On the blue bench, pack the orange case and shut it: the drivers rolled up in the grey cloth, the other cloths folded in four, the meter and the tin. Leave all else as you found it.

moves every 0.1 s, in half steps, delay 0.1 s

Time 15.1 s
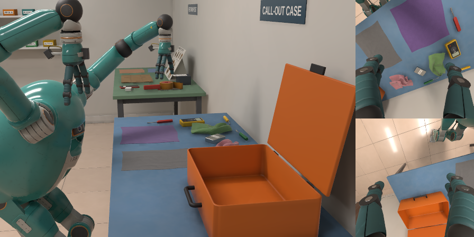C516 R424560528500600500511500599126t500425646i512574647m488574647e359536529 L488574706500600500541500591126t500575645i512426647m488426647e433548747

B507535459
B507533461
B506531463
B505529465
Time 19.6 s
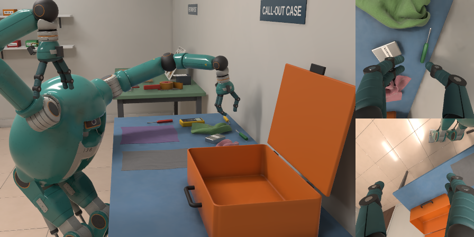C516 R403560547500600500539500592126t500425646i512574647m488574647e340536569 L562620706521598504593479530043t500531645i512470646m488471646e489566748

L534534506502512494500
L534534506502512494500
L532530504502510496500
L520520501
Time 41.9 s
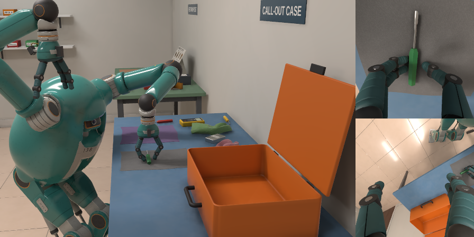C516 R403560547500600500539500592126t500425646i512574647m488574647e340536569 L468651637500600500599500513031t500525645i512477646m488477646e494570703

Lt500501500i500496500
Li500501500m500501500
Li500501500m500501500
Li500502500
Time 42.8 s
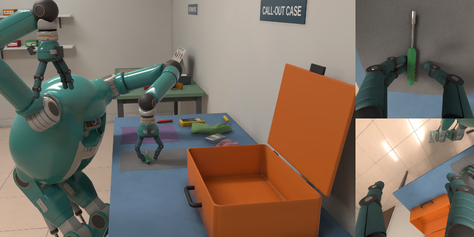C516 R403560547500600500539500592126t500425646i512574647m488574647e340536569 L468650637500600500599500513034t500527645i512475647m488475647e494569704

L500476502
L500472502498500502500
L500474502
L500474502
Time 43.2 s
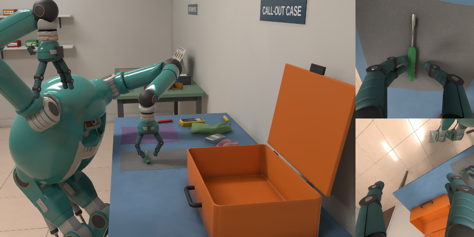C516 R403560547500600500539500592126t500425646i512574647m488574647e340536569 L468646637500600499599500513034t500527645i512475647m488475647e494568705

L502472504
L507466518
L510460533
L514456539
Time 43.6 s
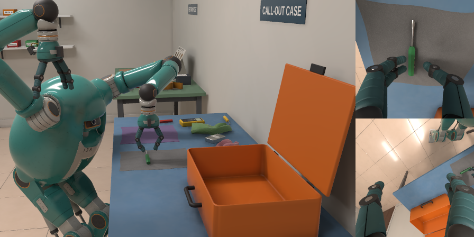C516 R403560547500600500539500592126t500425646i512574647m488574647e340536569 L469640639500600499599501513034t500527645i512475647m488475647e493564709

L512458537
L507474522
hold
hold
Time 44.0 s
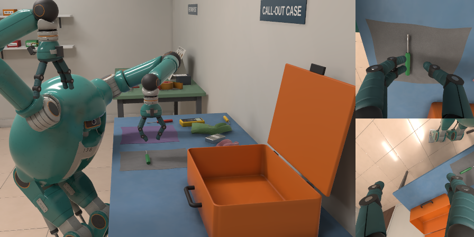C516 R403560547500600500539500592126t500425646i512574647m488574647e340536569 L471631646499600499599501513034t500527645i512475647m488475647e493561718

hold
L524496535502500498500
L548492571502500496500e495494580
L557492586500500496500
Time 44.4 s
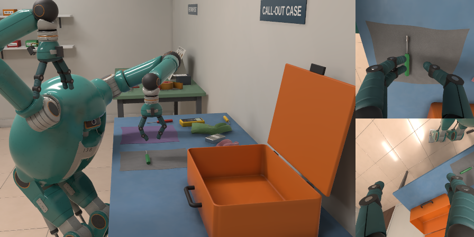C516 R403560547500600500539500592126t500425646i512574647m488574647e340536569 L473631649500600500599500513034t500527645i512475647m488475647e493561721

L557492584500502496500
L555492581502502494500
L555492581
L555492583502500496500
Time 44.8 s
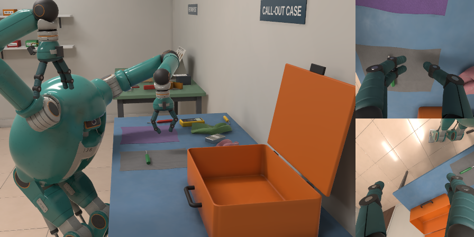C516 R403560547500600500539500592126t500425646i512574647m488574647e340536569 L486629667503600500599497512034t500527645i512475647m488475647e490562742

L555492583502500494500e467504576
L555492581502500494500
L555492581502502496500
L555494581502502496500
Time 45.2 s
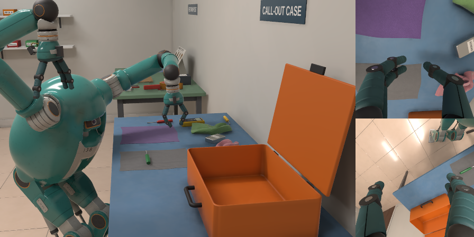C516 R403560547500600500539500592126t500425646i512574647m488574647e340536569 L498627686507600501599493512034t500527645i512475647m488475647e483564759

L555492581502500494500
L555492583502500494500
L555492581
L553492581500500496500
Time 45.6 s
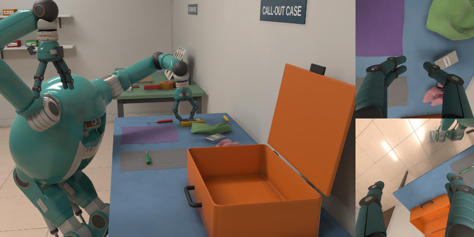C516 R403560547500600500539500592126t500425646i512574647m488574647e340536569 L510626704510600501599490511034t500527645i512475647m488475647e475568772

L553492581502500494500
L555492583502500494500
L555492581502502496500
L555490581502502494500
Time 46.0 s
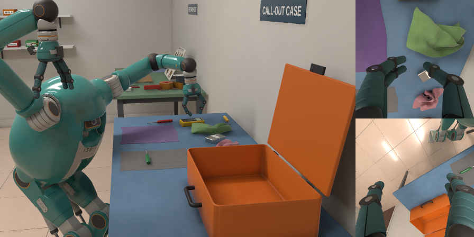C516 R403560547500600500539500592126t500425646i512574647m488574647e340536569 L522624722513599502599487511034t500527645i512475647m488475647e468570779

L553492581
L553492581500500496500
L553494579500500494500
L548502569
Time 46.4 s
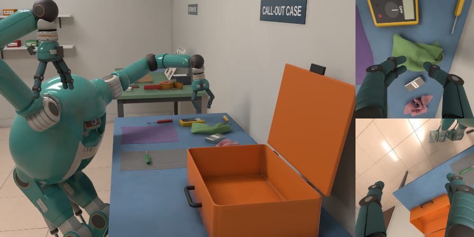C516 R403560547500600500539500592126t500425646i512574647m488574647e340536569 L534622740515599502598484509034t500527645i512475647m488475647e465571782

L543512557502500498500
L541516551
L541518551
L541518551e515498487
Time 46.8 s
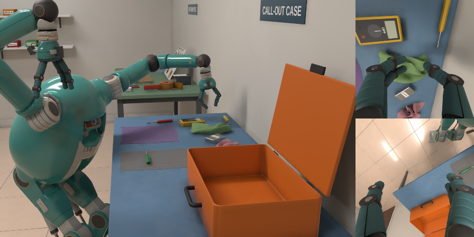C516 R403560547500600500539500592126t500425646i512574647m488574647e340536569 L544624754517599503598483509034t500527645i512475647m488475647e466572782

L541518551
L541514549500502498500
L539518550
L539518550
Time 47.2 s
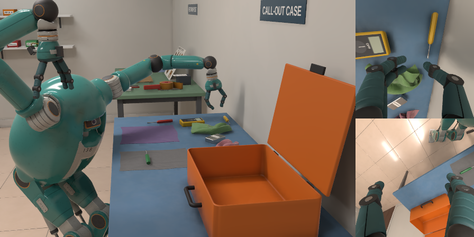C516 R403560547500600500539500592126t500425646i512574647m488574647e340536569 L554628765517598503598483509034t500527645i512475647m488475647e470572779

L539518550
L541516551
L537516546502502500500
L522510527
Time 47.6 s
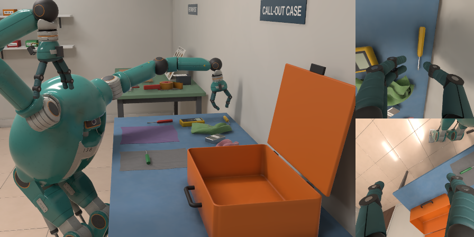C516 R403560547500600500539500592126t500425646i512574647m488574647e340536569 L562631776517598502598483508034t500527645i512475647m488475647e477575772

hold
L502498502
hold
hold
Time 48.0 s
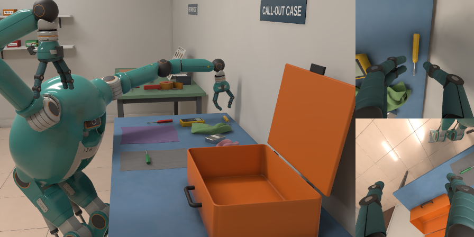C516 R403560547500600500539500592126t500425646i512574647m488574647e340536569 L565633780517598503598483507034t500527645i512475647m488475647e481577768

L504518502
L508534504498498502500
L510540505498500504500
L510538503500500504500
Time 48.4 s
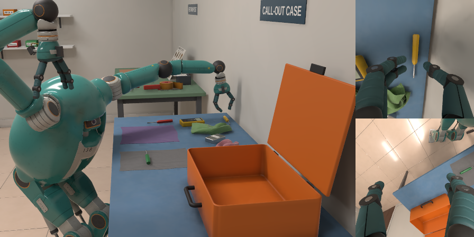C516 R403560547500600500539500592126t500425646i512574647m488574647e340536569 L566636780517599503598483508034t500527645i512475647m488475647e483579767

L508538504
L508536504498500502500
L504522502
hold
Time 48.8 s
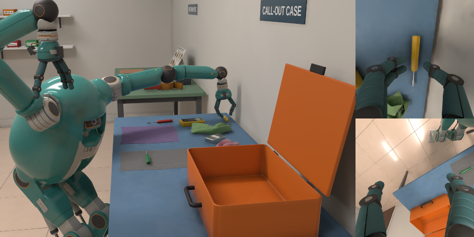C516 R403560547500600500539500592126t500425646i512574647m488574647e340536569 L568645781514599502599486508034t500527645i512475647m488475647e487585762

hold
hold
hold
L502504500
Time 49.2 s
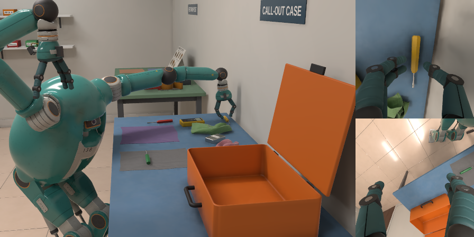C516 R403560547500600500539500592126t500425646i512574647m488574647e340536569 L568645781514599501599486508034t500527645i512475647m488475647e488586761

L502506502
L502508500
L500508500
L500510500502500500500
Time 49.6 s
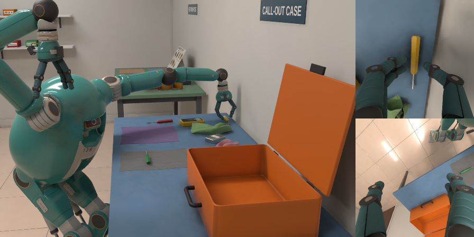C516 R403560547500600500539500592126t500425646i512574647m488574647e340536569 L568647781514599501599486508034t500527645i512475647m488475647e488587760

L500508502
L500508500
L502508500
L502508500
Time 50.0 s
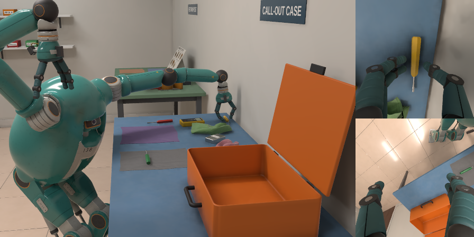C516 R403560547500600500539500592126t500425646i512574647m488574647e340536569 L568649781514599502599486508034t500527645i512475647m488475647e488587761

L500508500
L500510500
L500500500
Lm500499500
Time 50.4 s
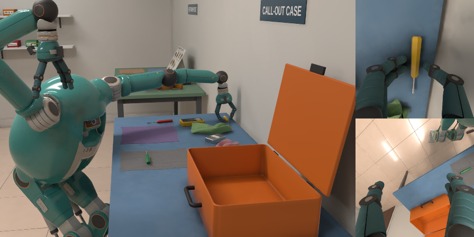C516 R403560547500600500539500592126t500425646i512574647m488574647e340536569 L568650781514599502599486508034t500527645i512475646m488476646e488588760

Lm500499500
hold
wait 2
L496500500500498504500
L490502499500498508500
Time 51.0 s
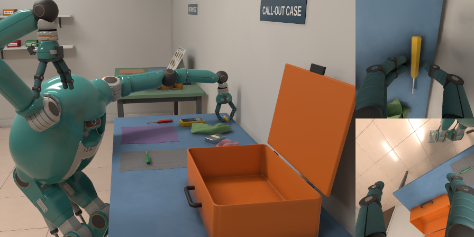C516 R403560547500600500539500592126t500425646i512574647m488574647e340536569 L568650781514599502599486508034t500527645i512475647m488475646e488588760

L488502497500500508500
L488502497500500508500
L488502499498500508500
L488502497498500508500
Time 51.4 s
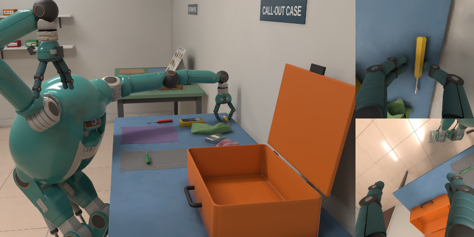C516 R403560547500600500539500592126t500425646i512574647m488574647e340536569 L566650781508600502599492509034t500527645i512475647m488475646e490590758

L488502497500498508500
L488502497500498506500
L492500500500500504500
hold
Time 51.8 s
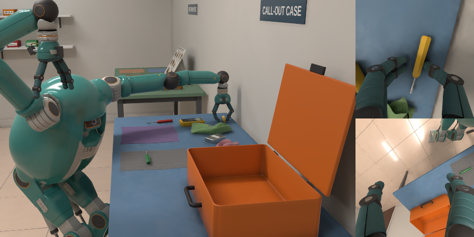C516 R403560547500600500539500592126t500425646i512574647m488574647e340536569 L563650781503600501599497510034t500527645i512475646m488475646e491591755

hold
hold
L500500500
hold
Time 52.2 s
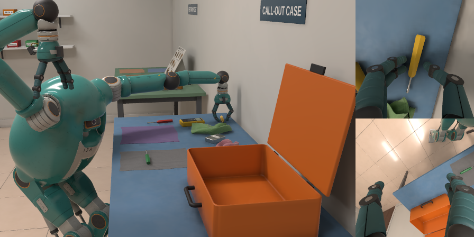C516 R403560547500600500539500592126t500425646i512574647m488574647e340536569 L563650781502600501600497509034t500527645i512475647m488475646e491591755

Lt500496500i500504500m500504500
Lt500495500i500505500
Lt500495500i500505500m500505500
Lt500495500i500505500m500505500
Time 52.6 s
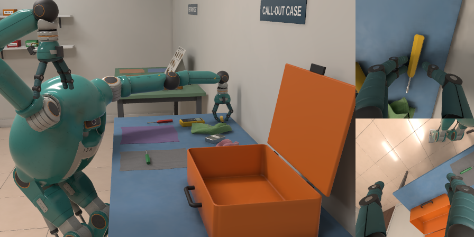C516 R403560547500600500539500592126t500425646i512574647m488574647e340536569 L563650781502600501600497509027t500523645i512479647m488478646e491591755

Lt500495500i500505500m500504500
Lt500495500i500505500m500505500
Lt500495500i500505500m500505500
Lt500499500i500505500m500499500
